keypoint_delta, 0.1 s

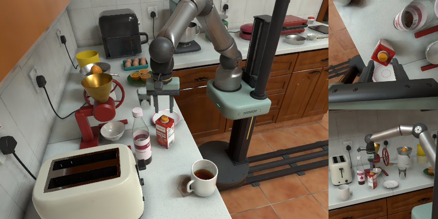R -22 460 631, -1 100 -1, -100 -1 4, 42. Camera 635, -3 59 81, 100 5 0

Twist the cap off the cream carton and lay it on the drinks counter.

R495508496503499500504501503
